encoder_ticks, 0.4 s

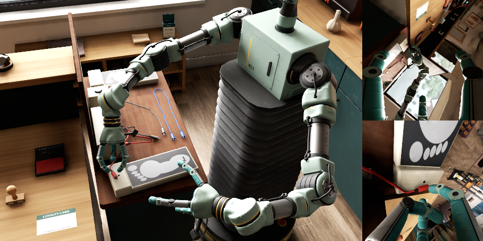R joints 77 12 -80 47 113 -65 -21, 706 -3 74, 26 52 -81, 32 75 58, 33, tips 0 28 103, 20 12 146, -19 11 146. L joints 49 48 -26 73 -86 80 -20, 631 285 230, 44 -85 -28, 86 30 42, 142, tips 0 82 147, 71 -41 147, -71 -41 147. Torso joints 409. Base. Camera 955 855 1122, -38 -62 -68, -87 50 3
2922,2181,1134,2582,3339,1308,1809,33,0,28,103,20,12,146,-19,11,146,2611,2592,1752,2878,1065,2960,1819,142,0,82,147,71,-41,147,-71,-41,147,409,0,0,2048

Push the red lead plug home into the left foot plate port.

2900,2170,1143,2554,3329,1325,1775,33,0,28,103,19,11,146,-19,11,146,2611,2592,1752,2879,1065,2960,1820,142,0,82,147,71,-41,147,-71,-41,147,409,0,0,2048
